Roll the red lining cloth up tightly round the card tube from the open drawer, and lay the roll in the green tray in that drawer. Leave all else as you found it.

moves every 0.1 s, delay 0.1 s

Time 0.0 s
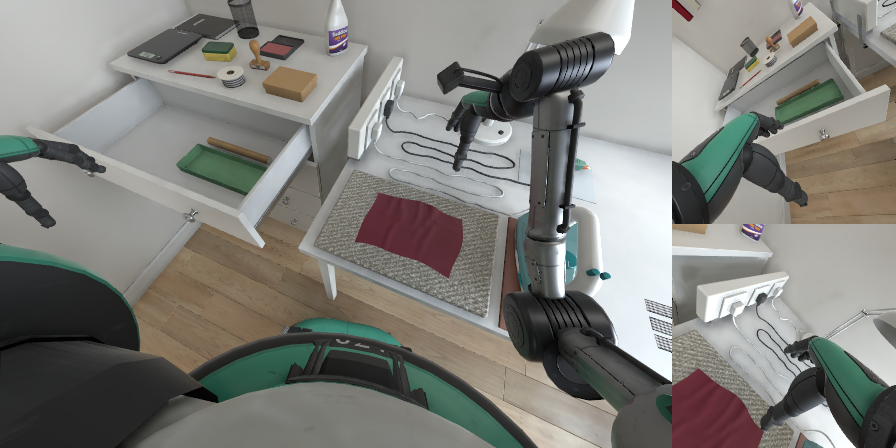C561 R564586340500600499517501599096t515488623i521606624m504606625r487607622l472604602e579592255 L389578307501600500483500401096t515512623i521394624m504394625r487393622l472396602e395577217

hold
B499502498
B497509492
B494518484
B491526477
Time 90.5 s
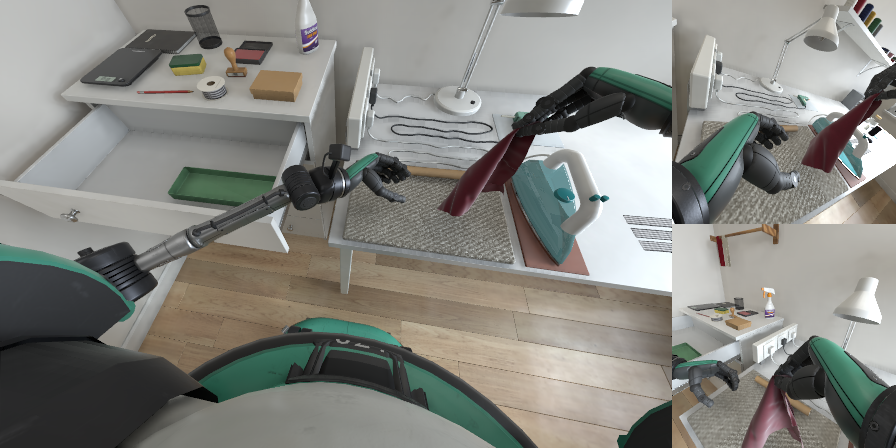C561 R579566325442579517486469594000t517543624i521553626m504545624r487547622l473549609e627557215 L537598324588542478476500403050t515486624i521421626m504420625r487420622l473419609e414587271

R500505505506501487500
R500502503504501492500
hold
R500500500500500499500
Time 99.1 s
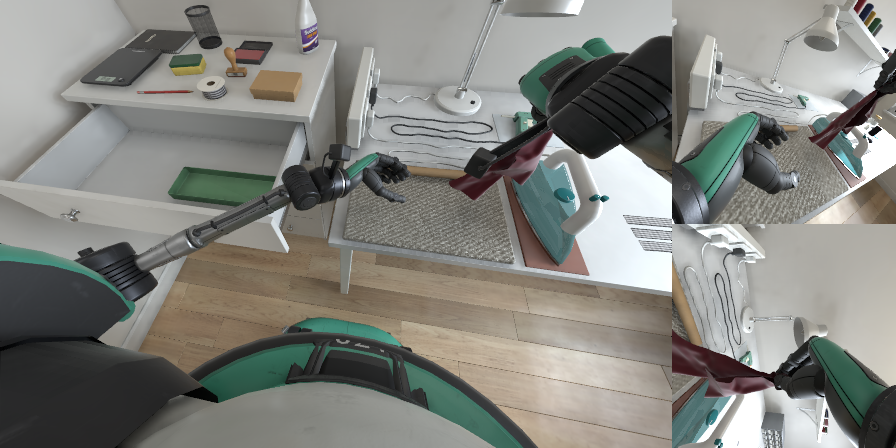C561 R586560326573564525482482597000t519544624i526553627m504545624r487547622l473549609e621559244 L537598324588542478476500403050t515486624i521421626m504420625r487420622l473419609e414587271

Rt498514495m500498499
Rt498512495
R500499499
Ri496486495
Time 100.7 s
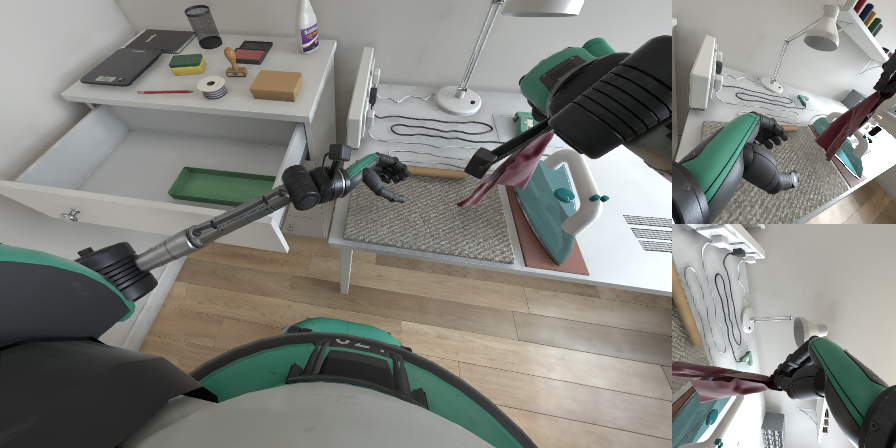C561 R586560326573564525482482597000t517544624i523554627m504544624r487547622l473549609e621559244 L537598324588542478476500403050t515486624i521421626m504420625r487420622l473419609e414587271

Rt499513495
hold
hold
hold
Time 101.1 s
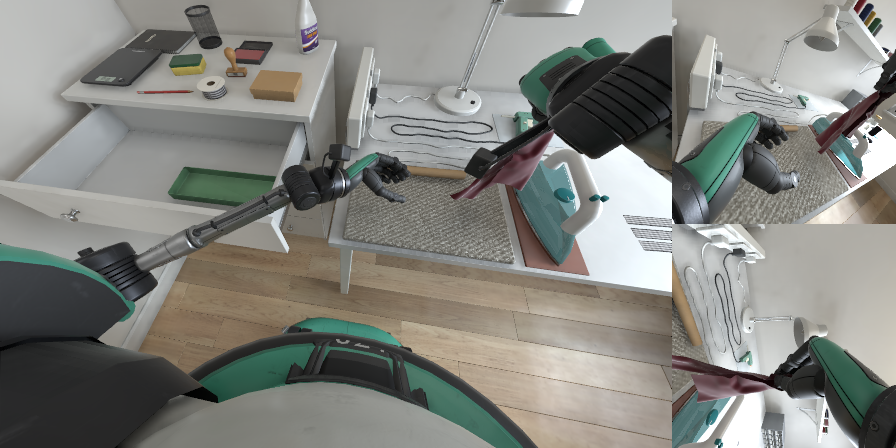C561 R586560326573564525482482597000t517544624i521554627m504544624r487547622l473549609e621559244 L537598324588542478476500403050t515486624i521421626m504420625r487420622l473419609e414587271

hold
hold
hold
hold
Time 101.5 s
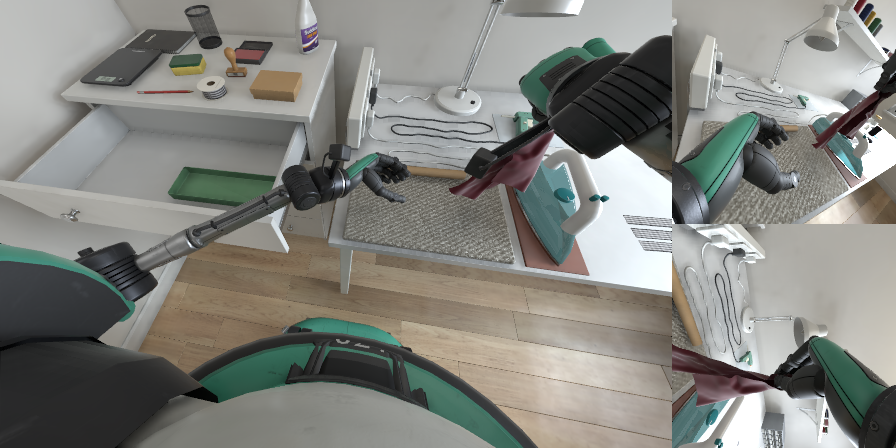C561 R586560326573564525482482597000t517544624i521554627m504544624r487547622l473549609e621559244 L537598324588542478476500403050t515486624i521421626m504420625r487420622l473419609e414587271

hold
hold
hold
hold
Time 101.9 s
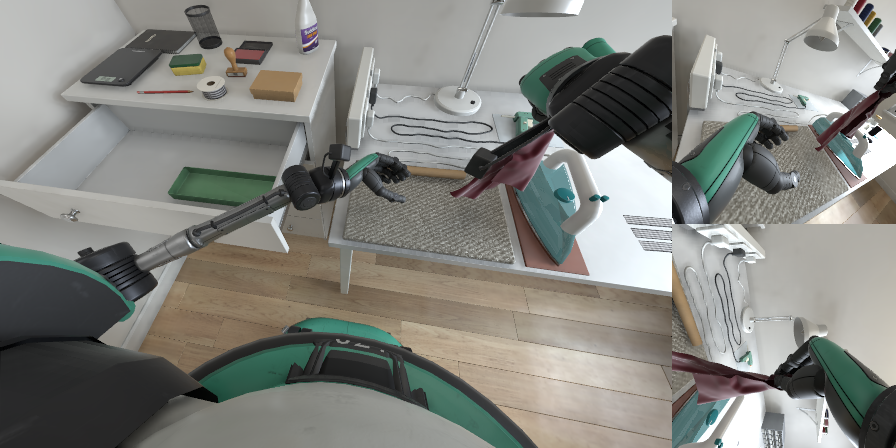C561 R586560326573564525482482597000t517544624i521554627m504544624r487547622l473549609e621559244 L537598324588542478476500403050t515486624i521421626m504420625r487420622l473419609e414587271

hold
hold
hold
hold
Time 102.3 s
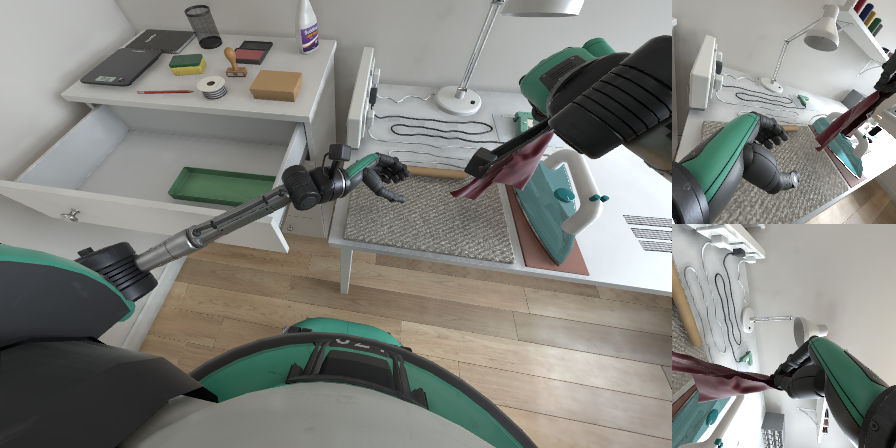C561 R586560326573564525482482597000t517544624i521554627m504544624r487547622l473549609e621559244 L537598324588542478476500403050t515486624i521421626m504420625r487420622l473419609e414587271

hold
hold
hold
hold
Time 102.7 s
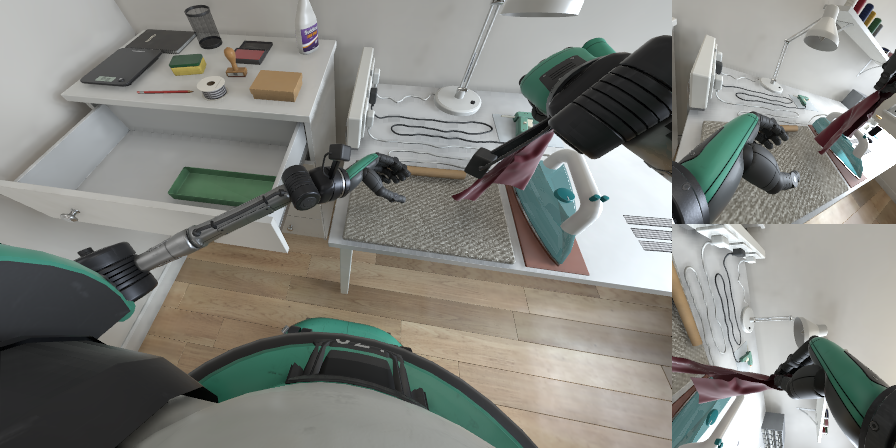C561 R586560326573564525482482597000t517544624i521554627m504544624r487547622l473549609e621559244 L537598324588542478476500403050t515486624i521421626m504420625r487420622l473419609e414587271

hold
hold
hold
hold
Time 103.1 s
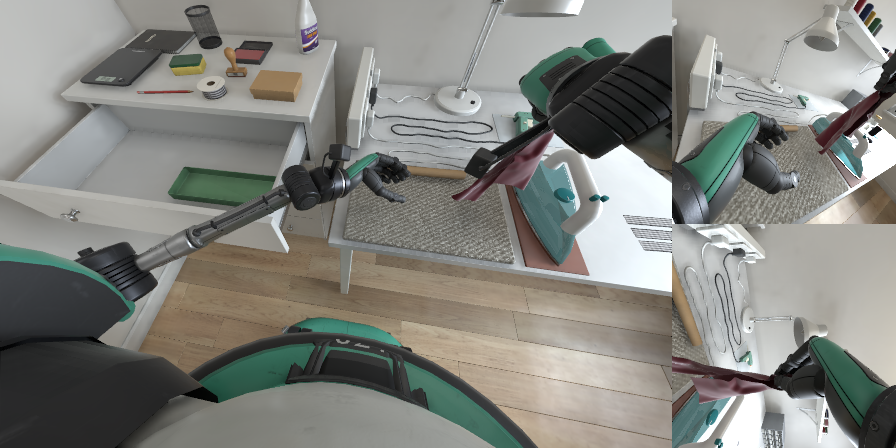C561 R586560326573564525482482597000t517544624i521554627m504544624r487547622l473549609e621559244 L537598324588542478476500403050t515486624i521421626m504420625r487420622l473419609e414587271

hold
hold
hold
hold
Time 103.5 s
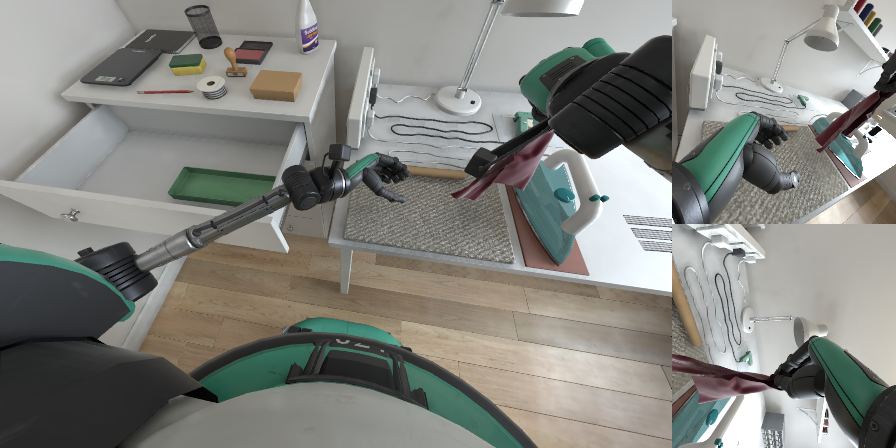C561 R586560326573564525482482597000t517544624i521554627m504544624r487547622l473549609e621559244 L537598324588542478476500403050t515486624i521421626m504420625r487420622l473419609e414587271

hold
hold
hold
hold
hold
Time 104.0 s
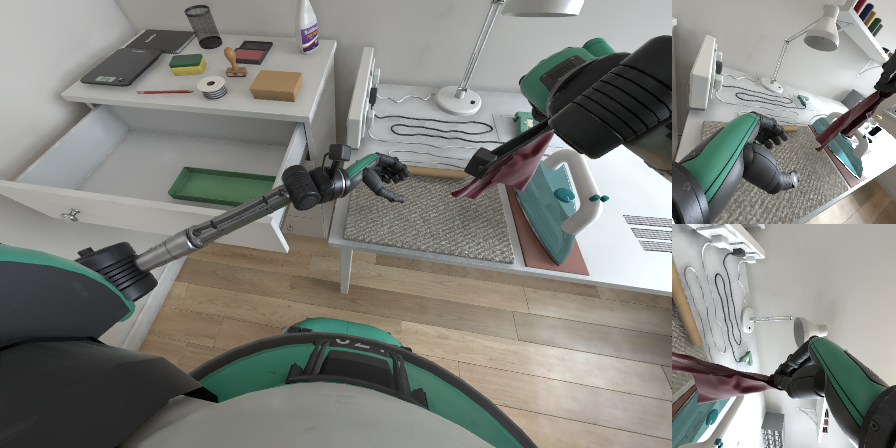C561 R586560326573564525482482597000t517544624i521554627m504544624r487547622l473549609e621559244 L537598324588542478476500403050t515486624i521421626m504420625r487420622l473419609e414587271

hold
hold
hold
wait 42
L513498499500499499500t500495500i500505500m500505500r500505500l500504500
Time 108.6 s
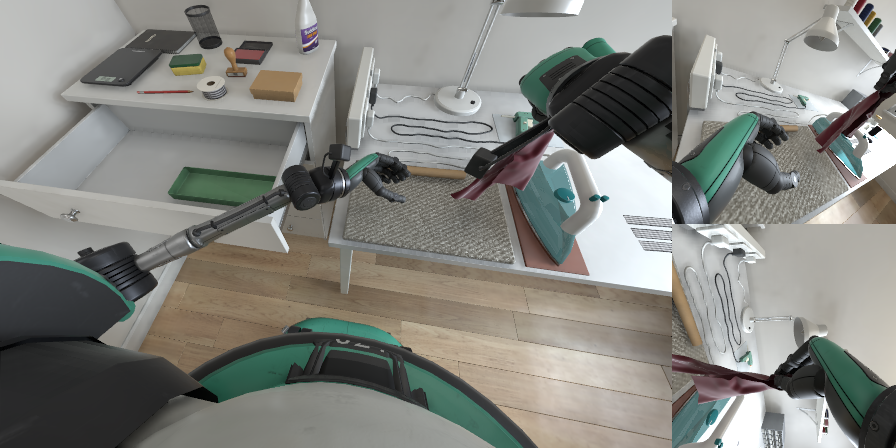C561 R586560326573564525482482597000t517544624i521554627m504544624r487547622l473549609e621559244 L537598324588542478476500403050t515486624i521421626m504420625r487420622l473419609e414587271

L526496499499497497500
L532496498499496496500i500505500m500505500r500505500l500504500
L531496498499496497500m500501500l500502500e532516495
L530496498500497497500t501493499i500505499m500502499
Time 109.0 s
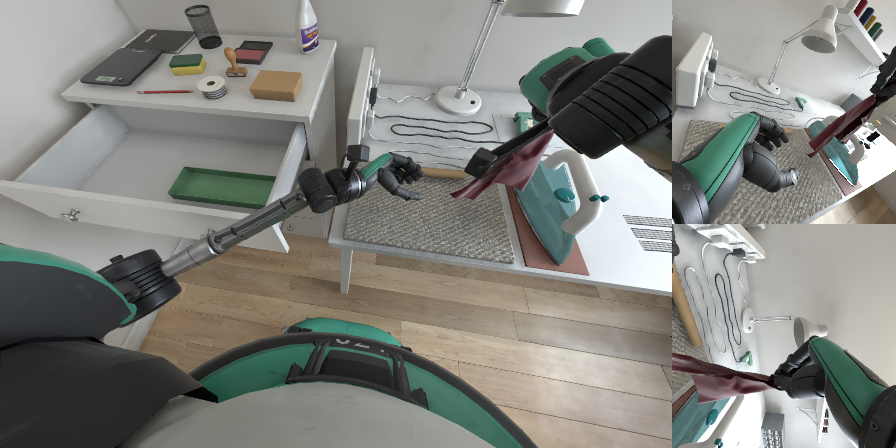C561 R586560326573564525482482597000t517544624i521554627m504544624r487547622l473549609e621559244 L548597323590538481480500402040t515481624i521426626m504426625r487425622l473423609e427594269

L529496499500497497500t500499500i500501500m500501500l500501500
L527500498500497498500i500499500
L524502497500498498500
L521504497
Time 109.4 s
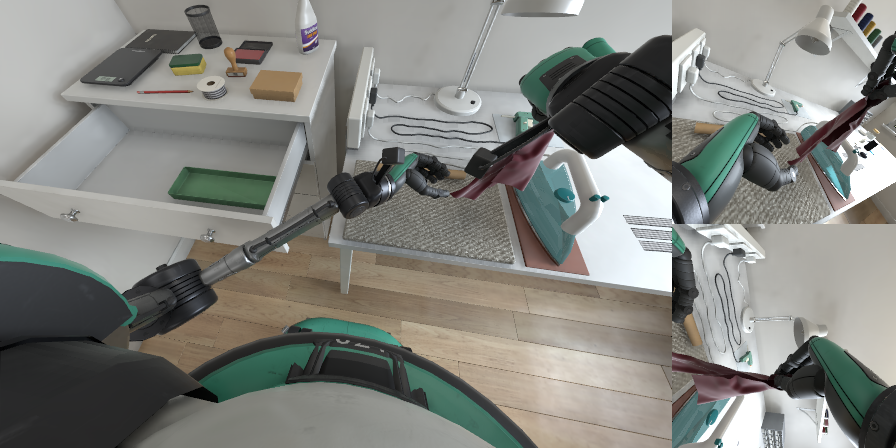C561 R586560326573564525482482597000t517544624i521554627m504544624r487547622l473549609e621559244 L560596323592535484483500401037t515479624i521427625m504426625r487426622l473424609e440599266

L518505497
L515505497
L513505497
L510504497
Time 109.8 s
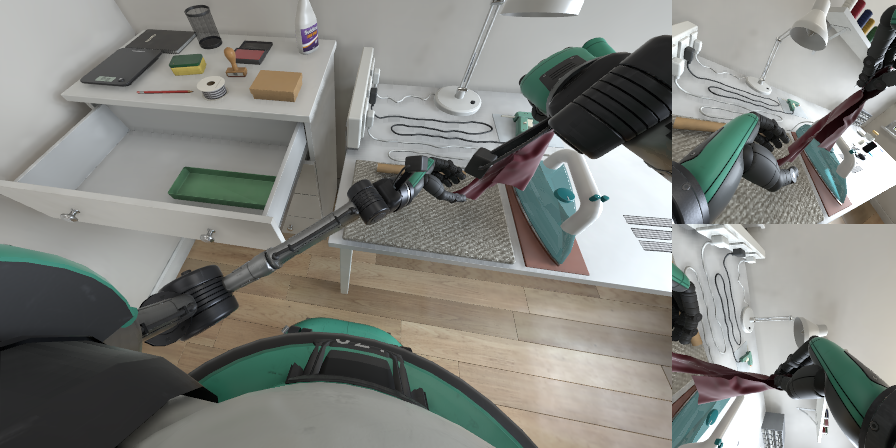C561 R586560326573564525482482597000t517544624i521554627m504544624r487547622l473549609e621559244 L567598322593534485484500401038t515480624i521426625m504427625r487426622l473424609e446600265

L508503498
hold
L501500500
hold
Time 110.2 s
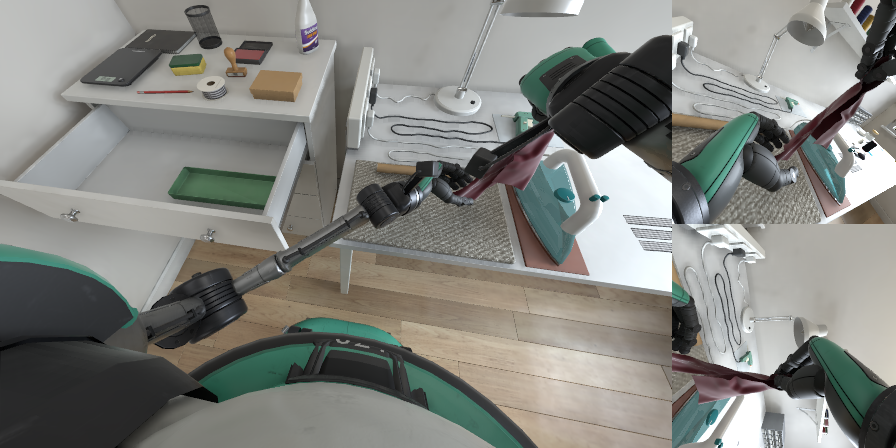C561 R586560326573564525482482597000t517544624i521554627m504544624r487547622l473549609e621559244 L571599321593534485484500401038t515480624i521426625m504427625r487426622l473424609e449600264

hold
L503500499t500497500i500504500m500503500r500504500l500503500
L505501499t500495500i500505500m500505500r500505500l500504500
L506502499i500505500m500505500r500505500l500504500
L506502499t500496500i500505500m500505500r500505500l500505500
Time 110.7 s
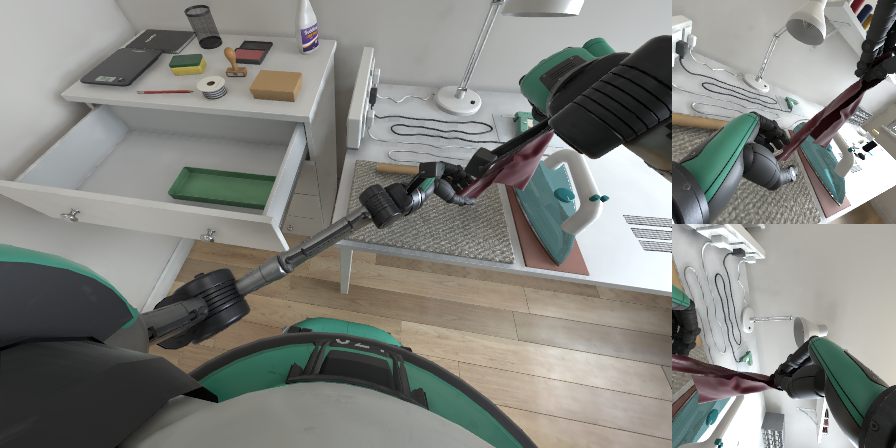C561 R586560326573564525482482597000t517544624i521554627m504544624r487547622l473549609e621559244 L573600321593534485484500401030t515476624i521431625m504431625r487430622l473428609e451600264

L504501499t500496500i500505500m500505500r500505500l500505500
Lt500496500i500505500m500505500r500505500l500505500
Lt500496500i500506500m500505500r500505500l500505500
Lt500496500i500506500m500505500r500505500l500505500
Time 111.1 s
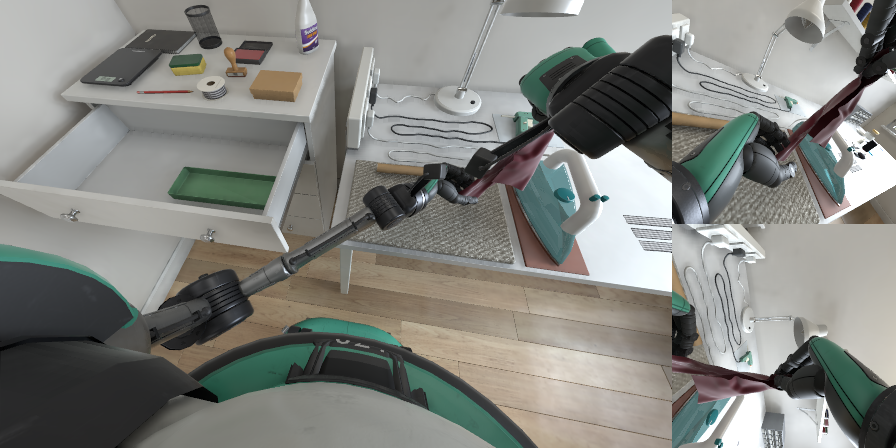C561 R586560326573564525482482597000t517544624i521554627m504544624r487547622l473549609e621559244 L574600321593534485484500401019t515471624i521437626m504437625r487437622l473434609e452600264

Lt500496500i500506500m500505500r500505500l500505500
Lt500496500i500506500m500505500r500506500l500505500
Lt500495500i500506500m500505500r500506500l500505500
Lt500495500i500506500m500505500r500506500l500506500
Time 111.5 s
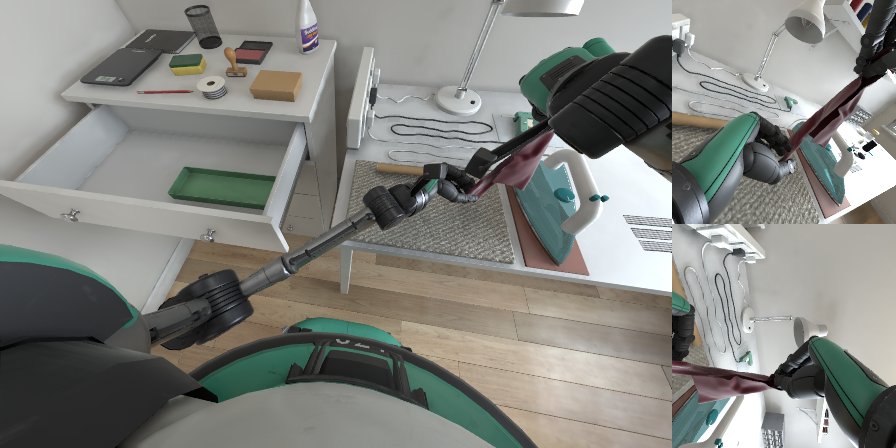C561 R586560326573564525482482597000t517544624i521554627m504544624r487547622l473549609e621559244 L574600321593534485484500401007t515466624i521445626m504443625r487444622l472440609e452600264

Lt500495500i500506499m500505500r500506500l500506500
Lt500495500i500507499m500505500r500506500l500506500
L500500500t500495500m500505500r500506500l500506500
Lt500494500m500505500l500505500
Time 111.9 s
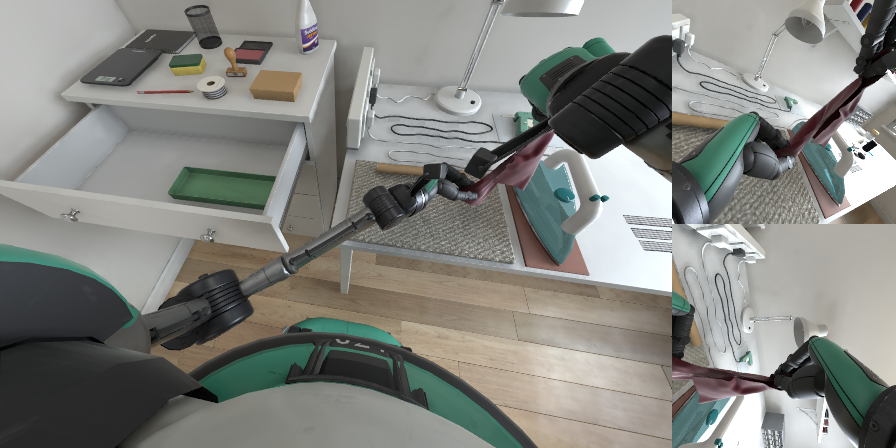C561 R586560326573564525482482597000t517544624i521554627m504544624r487547622l473549609e621559244 L574600321593534485484500401000t515462625i522449626m504449626r487451622l472448610e452600264

Lt500493500m500504500
Lt500492499
Lt500492497m500502498
Lt501485494i498509497m500505497
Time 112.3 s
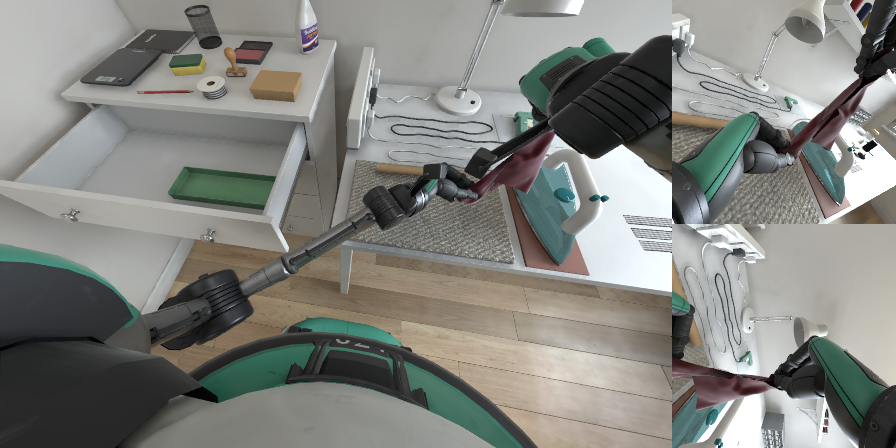C561 R586560326573564525482482597000t517544624i521554627m504544624r487547622l473549609e621559244 L574600321593534485484500401000t515461626i522448626m504451626r487453622l472451610e452600264

Lt502479491i498512495m500506496
Lt502478491i498512495
Lm501506497
Lt502479492
hold
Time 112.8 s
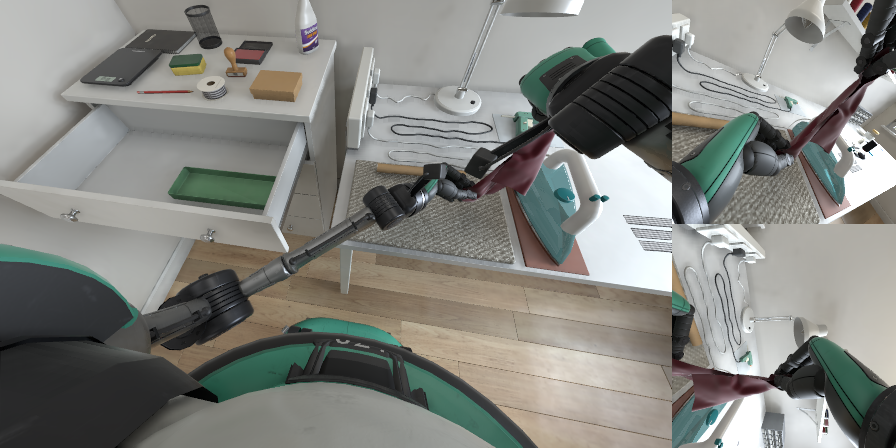C561 R586560326573564525482482597000t517544624i521554627m504544624r487547622l473549609e621559244 L574600321593534485484500401000t514460625i521449626m503452625r487453622l472451610e452600264

hold
hold
hold
hold
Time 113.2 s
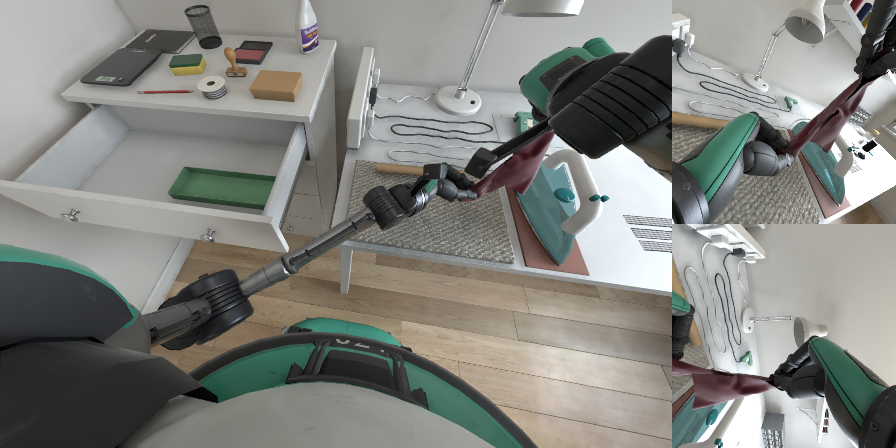C561 R586560326573564525482482597000t517544624i521554627m504544624r487547622l473549609e621559244 L574600321593534485484500401000t514460625i521449626m504452625r487453622l472451610e452600264

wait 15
R501499501499500502500 L496496503501500504500
R503498503499500505500 L491493506503501508500
R504498504499500508500 L488491507504501510500
R504499504499499509500 L487490508504501510500e490490520
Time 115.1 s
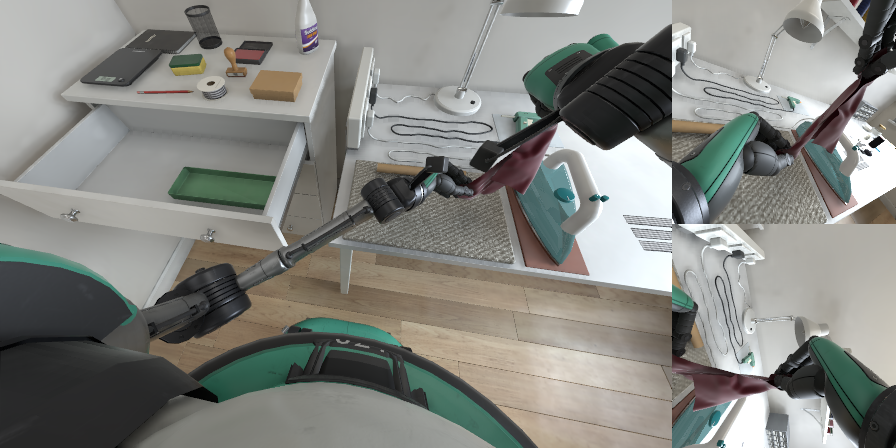C561 R587560327568569525483483597000t517544624i521554627m504544624r487547622l473549609e622558244 L570598323589543486483502401000t514460625i521448626m504452625r487453622l472451610e450599268

R505499504498499510500 L487488510505501512500e490488523
R505499505498499511500 L486486511505502513500
R504500506498499511500 L485486511505502514500
R504502506498500512500 L485486512506502515500
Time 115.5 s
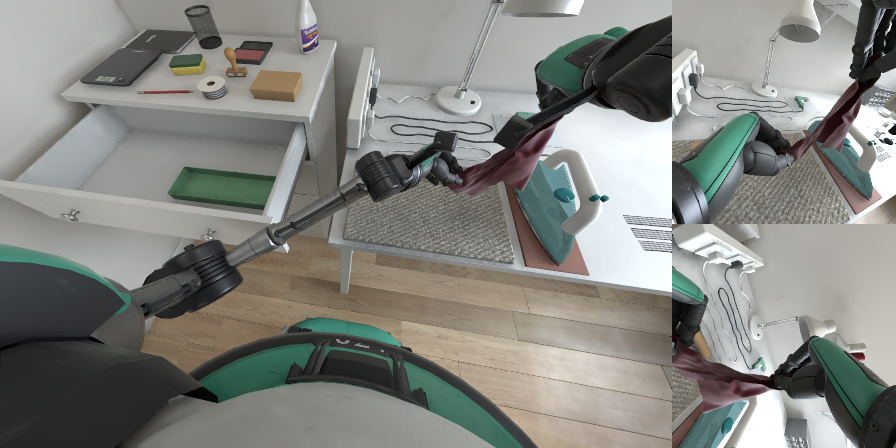C561 R588560329556579523484483597000t517544624i521554627m504544624r487547622l473549609e623557241 L564593327579560488480506402000t514460625i521448626m504452625r487453622l472451610e446593278

R504505505498500512500 L486486512507502516500
R504506506498499513500 L486486512507502516500
R504508506498499513500 L486486512506502517500
R503510506498499513500 L487487512506502517500
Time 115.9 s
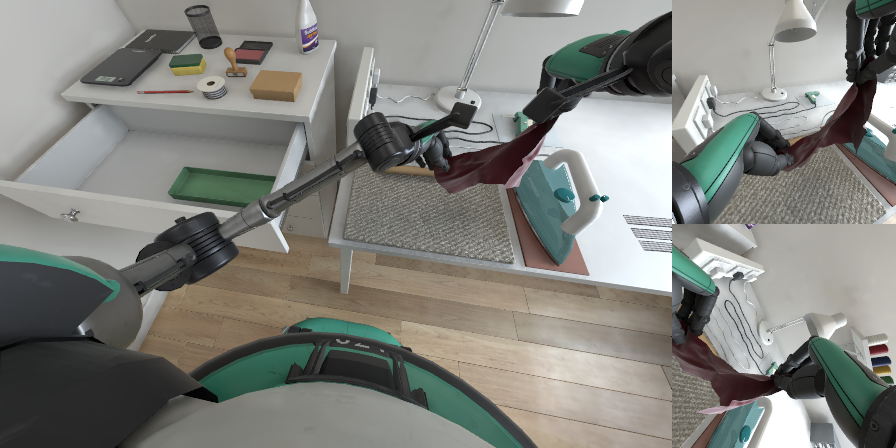C561 R589563332540589521487483598000t517544624i521554627m504544624r487547622l473549609e624558239 L557588333561579493475510404000t514460625i521448626m504452625r487453622l472451610e446586287

R502513506498499513500e502500492 L488488512507502516500
R501514506498499513500 L489490512507502516500
R500515506498499513500 L490491512506502516500
R500516506498500512500 L491492511506502516500
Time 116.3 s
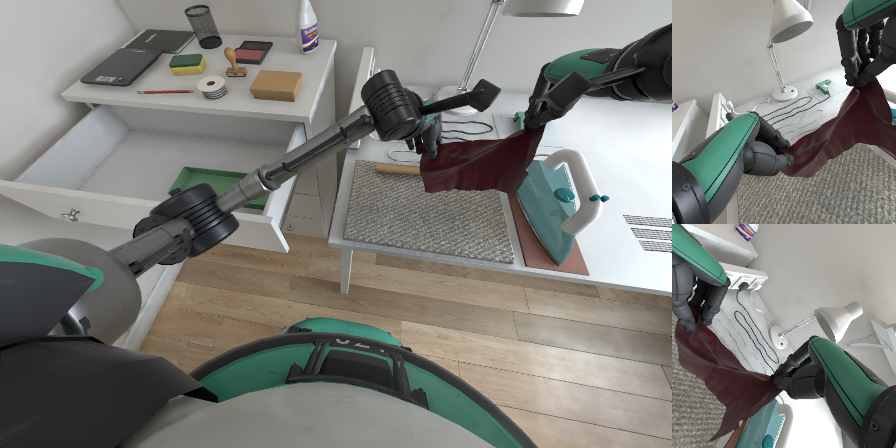C561 R589570334521596518489484598000t517544624i521554627m504544624r487547622l473549609e624559236 L551585338541591500470513406000t514460625i521448626m504452625r487453622l472451610e448578295

R499517506498500511500 L492493510506502515500
R498517506499499511500 L493494509505502514500e505481512
R498516505499499510500 L494494508505501512500
R498514504499500509500 L496495508505501511500
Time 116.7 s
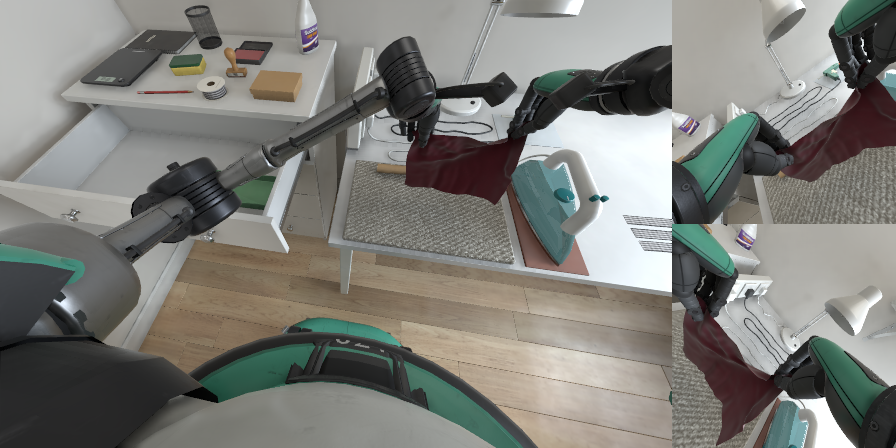C561 R588578337505599515491485598000t517544624i521554627m504544624r487547622l473549609e623562234 L547583343521598507464514408000t514460625i521448626m504452625r487453622l472451610e450570300

R497513504499500508500 L497496507504501510500
R498511504499500507500 L497497505503501509500
R499506502 L498498503502501505500
R499502500
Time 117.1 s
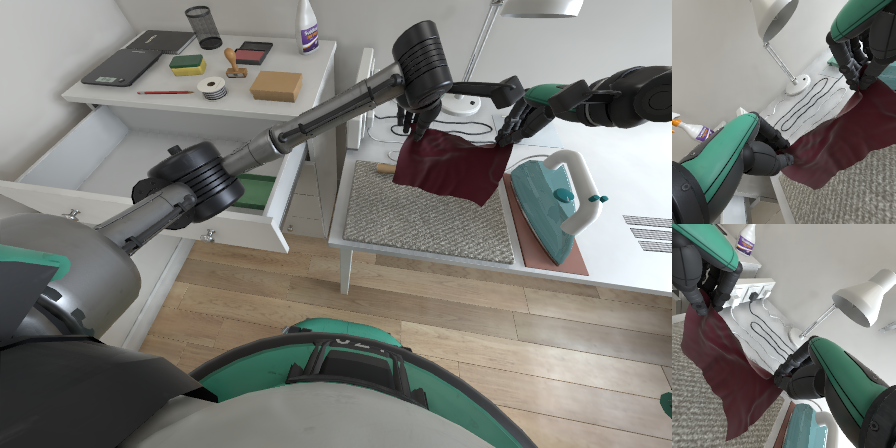C561 R587582338496599514492486599000t517544624i521554627m504544624r487547622l473549609e623564233 L546582345509599511461514409000t514460625i521448626m504452625r487453622l472451610e453567302

hold
hold
hold
hold
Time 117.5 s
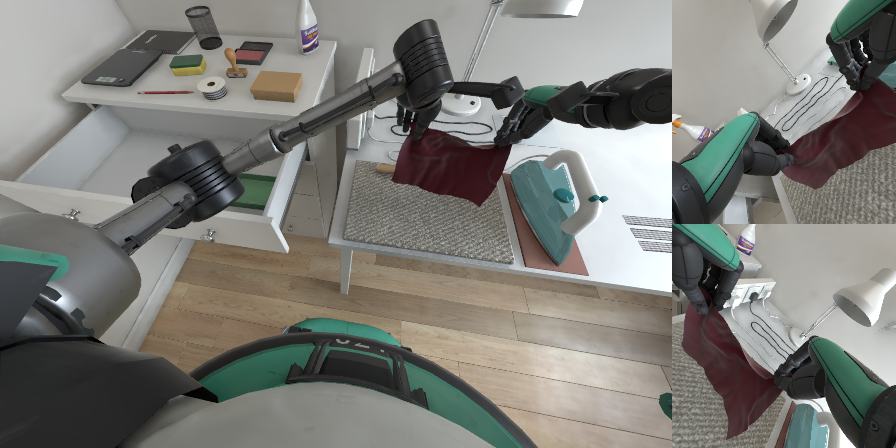C561 R587583338496599514492486599000t517544624i521554627m504544624r487547622l473549609e623564233 L546582346509599511461514409000t514460625i521448626m504452625r487453622l472451610e453567302

hold
hold
hold
hold
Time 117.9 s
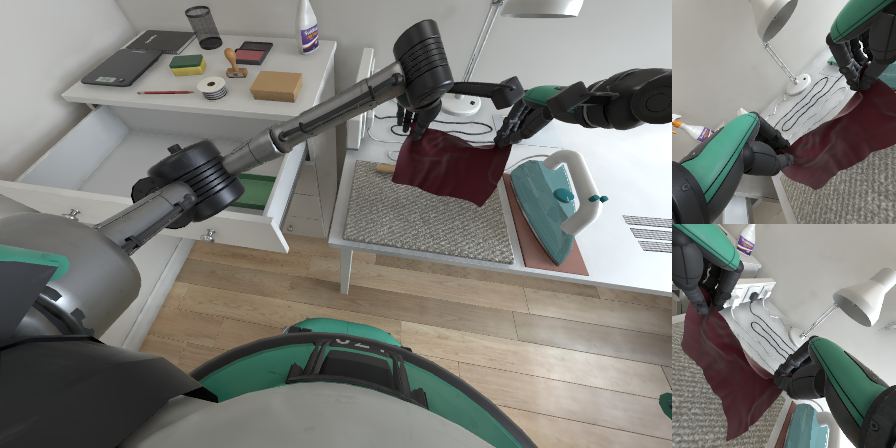C561 R587583338496599514492486599000t517544624i521554627m504544624r487547622l473549609e623564233 L546582346509599511461514409000t514460625i521448626m504452625r487453622l472451610e453567302

hold
hold
hold
hold
hold
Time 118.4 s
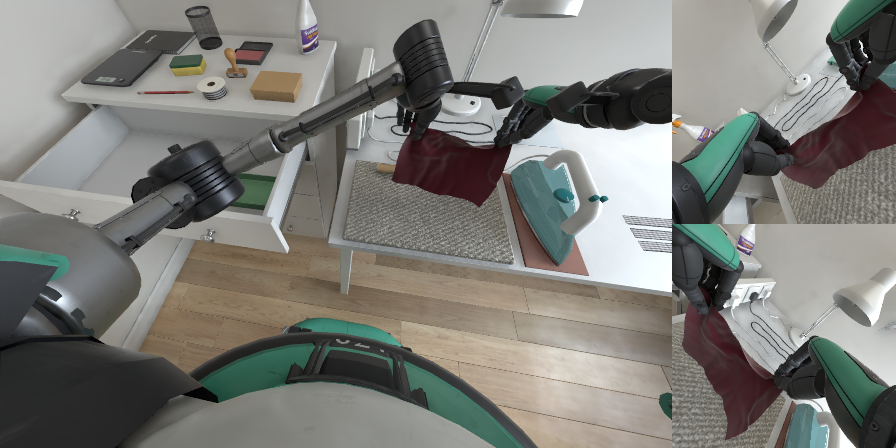C561 R587583338496599514492486599000t517544624i521554627m504544624r487547622l473549609e623564233 L546582346509599511461514409000t514460625i521448626m504452625r487453622l472451610e453567302

hold
hold
hold
hold
hold
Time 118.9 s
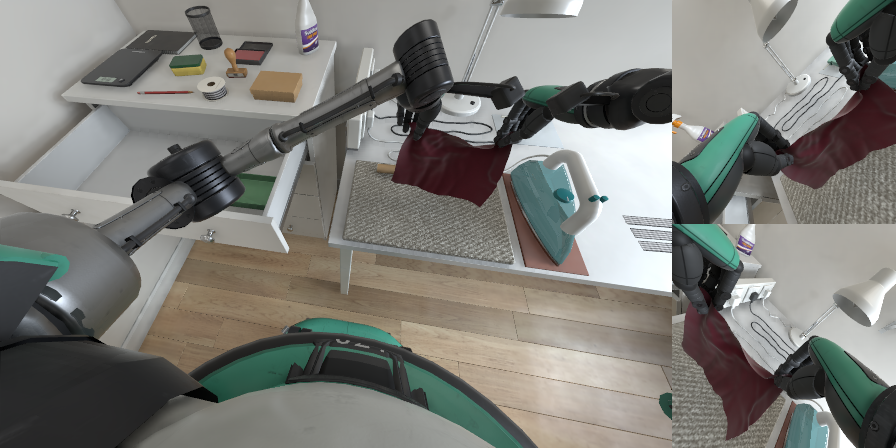C561 R587583338496599514492486599000t517544624i521554627m504544624r487547622l473549609e623564233 L546582346509599511461514409000t514460625i521448626m504452625r487453622l472451610e453567302

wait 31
R497501486499499500500 L498501486499500501500
R495503472498499500500 L495503472
R494503465498500499500t499515494 L494503466499500501500
R494503465498500499500t500517493i499484494m501497499 L494503466498500502500
